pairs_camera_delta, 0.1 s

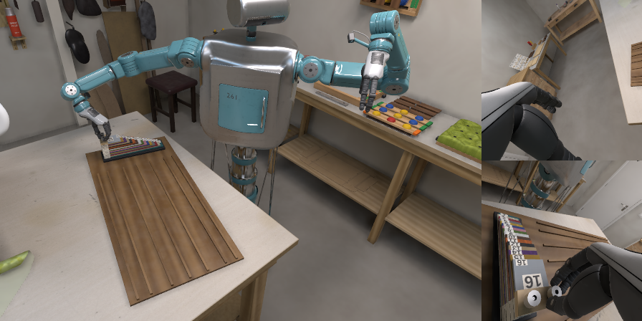R -600 -103 1452, -6 81 59, 94 25 -25, 13, tips 14 31 125, 24 59 126, 7 59 126. L 372 -189 1015, -6 80 59, 23 -57 79, 96, tips 15 12 123, 21 -106 124, 4 -106 125. Base. Camera 937, 5 -81 -59

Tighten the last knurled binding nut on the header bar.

R: position x=+0 y=+1 z=+1 rotation rx=-0.2 ry=+3.5 rz=+2.5 grip=-13 thumb thumb_x=+2 thumb_y=+11 thumb_z=-3 index index_x=-1 index_y=-1 index_z=-1 middle middle_x=-1 middle_y=-2 middle_z=-2 | L: position x=+0 y=+0 z=+0 | base forward=+0 left=+0 turn_left=+0.0
